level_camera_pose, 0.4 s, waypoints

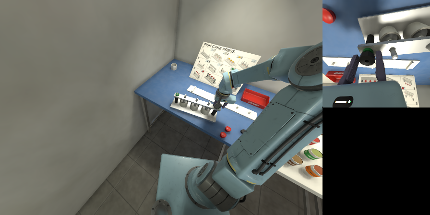R 339 520 426, 2 100 2, -94 1 34, 41. Camera 637, 0 79 61, 100 0 0
R585630356502600502406501534041

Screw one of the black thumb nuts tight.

R585630352499600502414500449041
